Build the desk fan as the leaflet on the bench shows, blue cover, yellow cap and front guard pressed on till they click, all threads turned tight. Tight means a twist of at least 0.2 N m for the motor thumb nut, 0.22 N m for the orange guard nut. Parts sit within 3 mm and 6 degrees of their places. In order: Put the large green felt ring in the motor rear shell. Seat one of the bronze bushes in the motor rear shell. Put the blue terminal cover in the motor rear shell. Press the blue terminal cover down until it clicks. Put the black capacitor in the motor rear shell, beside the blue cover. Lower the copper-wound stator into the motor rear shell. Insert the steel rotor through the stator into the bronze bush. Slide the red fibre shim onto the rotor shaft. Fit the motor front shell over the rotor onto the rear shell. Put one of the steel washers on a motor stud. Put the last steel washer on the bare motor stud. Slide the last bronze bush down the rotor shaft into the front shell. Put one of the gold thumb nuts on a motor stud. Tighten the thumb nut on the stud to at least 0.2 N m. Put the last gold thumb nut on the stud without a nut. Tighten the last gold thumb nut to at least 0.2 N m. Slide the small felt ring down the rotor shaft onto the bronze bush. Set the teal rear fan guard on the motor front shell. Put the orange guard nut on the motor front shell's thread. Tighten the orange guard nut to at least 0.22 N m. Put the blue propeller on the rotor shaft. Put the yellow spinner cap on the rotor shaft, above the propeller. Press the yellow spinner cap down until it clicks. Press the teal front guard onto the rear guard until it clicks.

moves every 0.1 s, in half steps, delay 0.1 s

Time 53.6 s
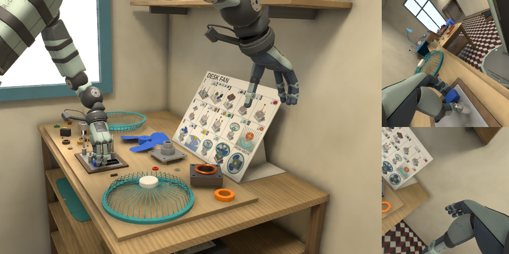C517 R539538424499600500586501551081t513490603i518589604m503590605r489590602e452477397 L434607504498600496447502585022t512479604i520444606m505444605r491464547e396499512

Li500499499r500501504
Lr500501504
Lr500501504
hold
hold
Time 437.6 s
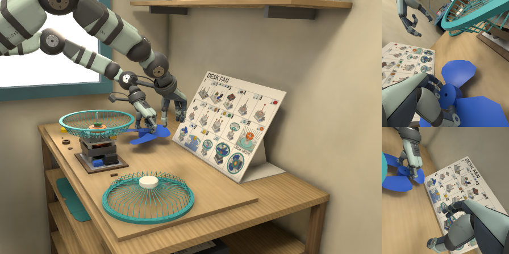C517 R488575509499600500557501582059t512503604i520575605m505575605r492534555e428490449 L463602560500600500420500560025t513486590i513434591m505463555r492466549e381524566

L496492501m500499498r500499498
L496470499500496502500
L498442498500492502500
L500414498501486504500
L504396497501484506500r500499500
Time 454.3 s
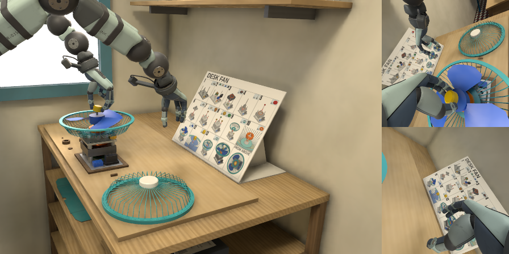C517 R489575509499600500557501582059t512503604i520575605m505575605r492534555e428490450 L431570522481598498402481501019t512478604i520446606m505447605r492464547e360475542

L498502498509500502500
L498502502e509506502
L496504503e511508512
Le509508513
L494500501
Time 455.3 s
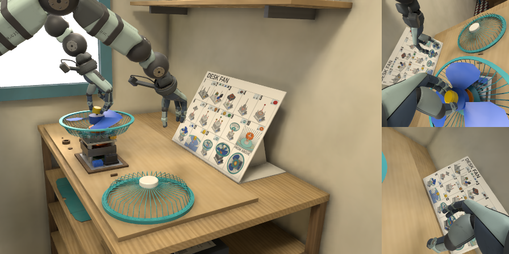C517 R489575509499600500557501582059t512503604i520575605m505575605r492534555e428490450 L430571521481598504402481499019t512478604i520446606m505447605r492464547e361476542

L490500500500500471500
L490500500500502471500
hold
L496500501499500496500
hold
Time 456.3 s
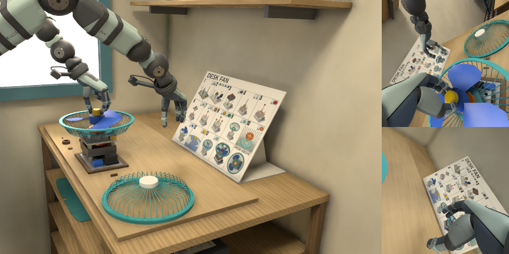C517 R488575509499600500557501582059t512503604i520575605m505575605r492534555e428490450 L430572521501600502400501500020t513479605i520445606m505447605r492464547e359475544

Lt499500500
Lt500501500i500499500m500499500
Li500499500m500499500
Lt500503500i500497500m500497500
Lt500504500i500495500m500494500r500501502
Lt500502500i500496500r500501504
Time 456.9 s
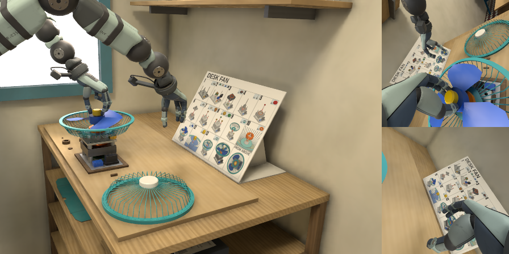C517 R489575509499600500557501582059t512503604i520575605m505575605r492534555e428490450 L430572522501600502400501500025t512481605i520443606m505444605r492464547e359475544

Li500498500r500501504
Lt500499500r500501505
Lr500501504
Lr500500504
Li500501500r500500502
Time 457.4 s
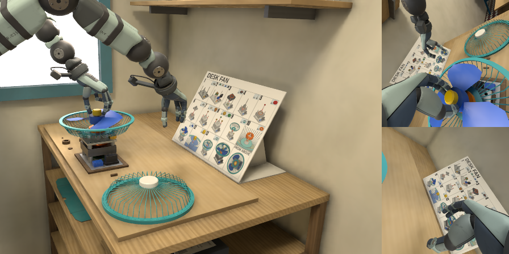C517 R488575509499600500557501582059t512503604i520575605m505575605r492534555e428490450 L430572521501600502400501500031t512483605i520439606m505439605r492466553e359475544

hold
L498496500
L498488500
L498478500
L496474499498500500500
L496478499496500501500
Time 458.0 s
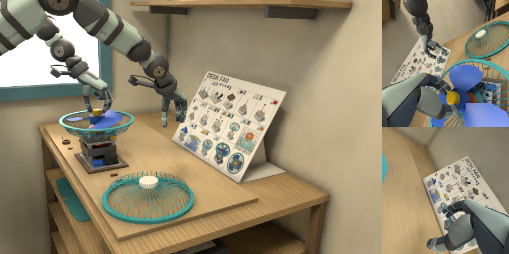C517 R489575509499600500557501582059t512503604i520575605m505575605r492534555e428490450 L430570521501600502400501500030t512482605i520440606m505439605r492466555e358474544

L498486498496500501500
hold
hold
Lt500497500i500503500m501502500
Lt500494500i500507500m501505500
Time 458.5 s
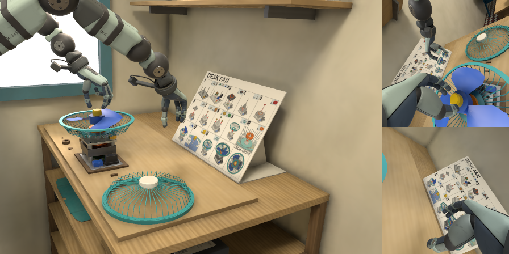C517 R489575509499600500557501582059t512503604i520575605m505575605r492534555e428490450 L430567521500600500400500500030t512482605i520440606m505439605r492466555e357473546

Lt500494500m500505500
Lt500494500i500507500m500506500
Lt500495500i500507500m500506500
Lt500495500m500506500
Lt500494500m500506500
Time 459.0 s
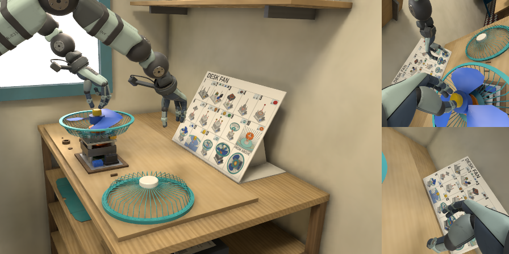C517 R488575509499600500557501582059t512503604i520575605m505575605r492534555e428490450 L430567521500600500400500500012t512474605i520450606m505448606r492466555e357473546

Lt500496499i499503499m500502499
Lt501492497i499505498m500504498r500500499
L498500500t500499500i500501500m500502500r500500501
L498504500r500500501
L496508501i500498501m500500501
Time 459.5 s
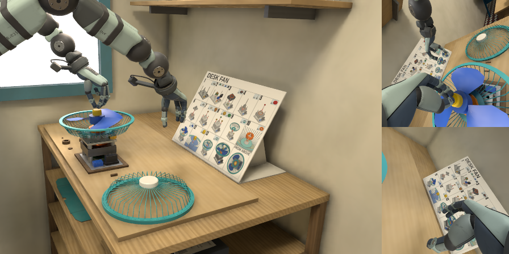C517 R488575509499600500557501582059t512503604i520575605m505575605r492534555e428490450 L430568521500600500400500500001t513467604i520454605m505453605r492466555e357473546

L496508501i500499500
L496508501
L496512501
L496516503
L496518503
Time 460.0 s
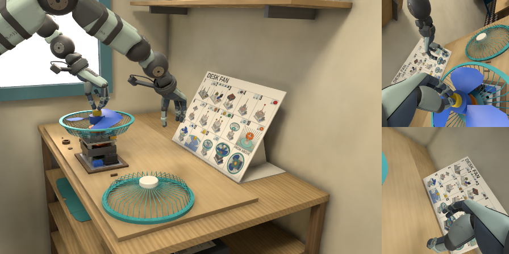C517 R488575509499600500557501582059t512503604i520575605m505575605r492534555e428490450 L430569521501600500400501500003t512469605i520453605m505454605r492466556e358473545

L496520501
L496524501
Lm500499501
L496524503t500499500
Lm500498501
hold
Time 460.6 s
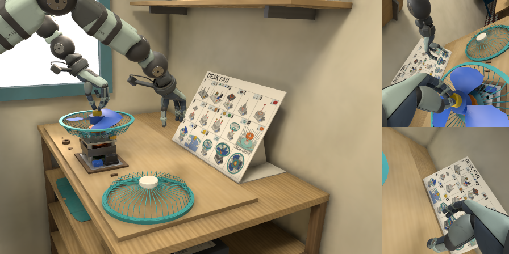C517 R488575509499600500557501582059t512503604i520575605m505575605r492534555e429490450 L430569521501600499400501500003t512469605i520453605m505454605r492466556e358474546

Lt501501500i500498500m500496501
L496514503t501505500i500495500m500492501
L496502503t501510500i500492500m500487501
L496490501t501512500m500487501
L494478501t500511500m500493500
L494478499t500503500m500501500
Lt499498500m500504500
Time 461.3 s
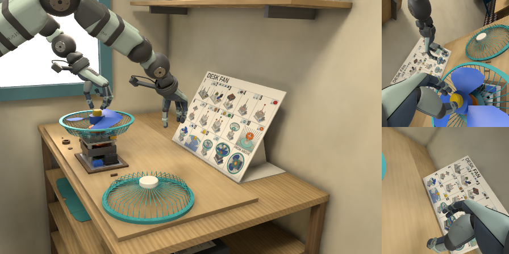C517 R489576509499600500557501582059t512503604i520575605m505575605r492534555e428490450 L430567521500600500400500500023t513479604i520445605m505441605r492466556e356473546

hold
hold
hold
hold
R491502477i500501500m500501500 L495480503
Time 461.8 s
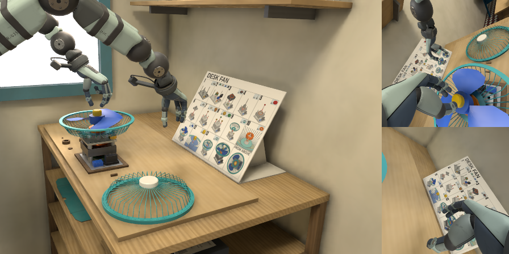C517 R489575509499600500557501582059t512503604i520575605m505575605r492534555e428490450 L430566521500600500400500500020t512477604i520445605m505444605r492466556e356472545

R484508452 L496464511
R478514423500496500500 L495462538500498500500
R475518405 L495472568500496500500
R473520397500496500500 L494484591500494500500
R473520395500494500500 L494490603500494500500
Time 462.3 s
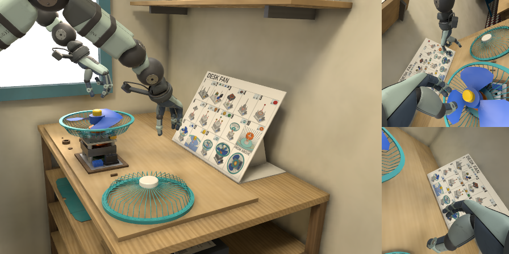C517 R485578494499600500556501583060t512503604i520576605m505576605r492534555e427488439 L429559528500600500400500498020t512477604i520445605m505444605r492466556e351470550

R473520395500494500500e484508420 L493492606500494500500
R472520393498496500500 L492492604500494500500
R473522397498496500500 L493492599
R473524405500494500500 L495490597500496500500
R481532436 L494492581500496500500
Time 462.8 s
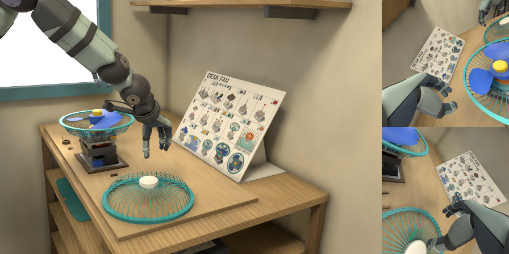C517 R479584467499600500552500585060t512503604i520576605m505576605r492534555e421489418 L428557555500600500400500494020t512477604i520445605m505444605r492466556e344471565

R489536465 L496494560500496500500
R495526487 L496498533
hold
hold
hold
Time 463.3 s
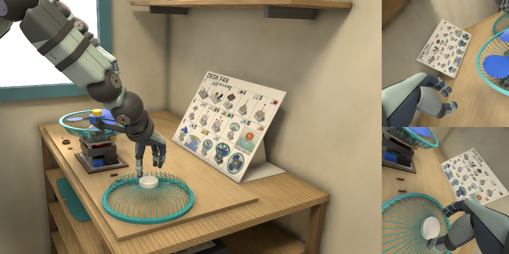C517 R476591457499600500550500586060t512503604i520576605m505576605r492534555e421492413 L428556569500600499400500491020t512477604i520445605m505444605r492466556e341472571

hold
hold
R498512500500498500500
R498524500
R498528500500498500500
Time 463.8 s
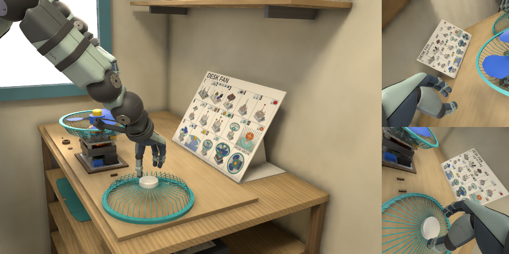C517 R476592457499600500550500587060t512503604i520576605m505576605r492534555e422493413 L428556569500600500400500491020t512477604i520445605m505444605r492466556e341472571

R496526501
R496520501
R496514501
hold
R498500500
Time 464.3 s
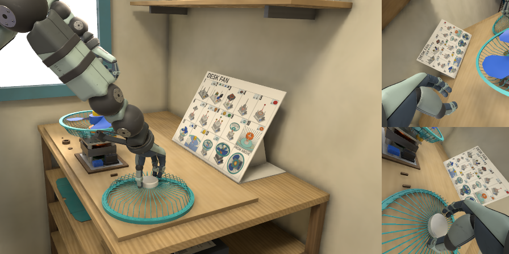C517 R476598457499600500549500587060t512503604i520576605m505576605r492534555e425497413 L428556568500600500400500491020t512477604i520445605m505444605r492466556e341472571

hold
Rt500504500i500497500m500497500
Rt500505500i500495500m500495500
Rt500505500m500495500
Rt500505500i500495500m500495500
Rt500504500i500495500m500495500
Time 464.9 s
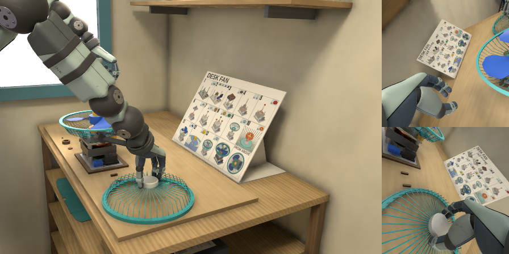C517 R476599457499600500549500587052t513507604i520572605m505572605r492534555e425497413 L428556568500600500400500491020t512477604i520445605m505444605r492466556e341472571

Rt500504500i500495500m500495500
Rt500504500i500495500m500495500
Rt500501500i500499500m500499500
Rt500508500i499498500m500497499r500500499
Rt501515498i499495499m500494498r500500497
Rt501518497i499492499m500492498
